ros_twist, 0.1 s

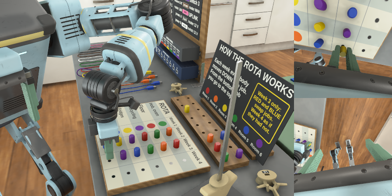R 493 -109 1043, 0 0 -100, 0 -100 0, 110. L 440 141 796, 0 0 -100, 87 -49 0, 16. Base. Camera 917 -196 1307, -60 62 -51, 72 69 -1

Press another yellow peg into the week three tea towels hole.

right_twist: {linear: {x: 0.000, y: 0.000, z: 0.000}, angular: {x: 0.00, y: 0.00, z: 0.00}}
right_gripper: {position: 0.110}
left_twist: {linear: {x: 0.002, y: 0.002, z: -0.059}, angular: {x: 0.00, y: 0.00, z: 0.00}}
left_gripper: {position: 0.000}
cmd_vel: {linear: {x: 0.000, y: 0.000}, angular: {z: 0.00}}
